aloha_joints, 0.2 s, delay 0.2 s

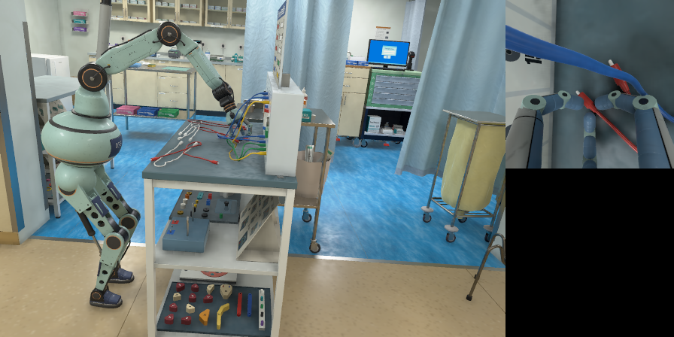R joints -13 45 88 -66 27 -79, 650 61 867, 50 -29 -82, -71 42 -57, 19, tips 0 -18 132, 15 8 132, -15 8 132. Torso joints 274. Base. Camera 658 -1708 1336, 2 94 -33, 100 0 7
[-0.235, 0.781, 1.544, -1.153, 0.475, -1.385, 0.13, 0.000, -0.018, 0.132, 0.015, 0.008, 0.132, -0.015, 0.008, 0.132, 0.274, 0.000, 0.000, 0.000]

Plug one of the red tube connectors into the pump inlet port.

[-0.235, 0.786, 1.542, -1.162, 0.473, -1.375, 0.07, 0.000, -0.013, 0.132, 0.012, 0.007, 0.133, -0.012, 0.006, 0.133, 0.274, 0.000, 0.000, 0.000]
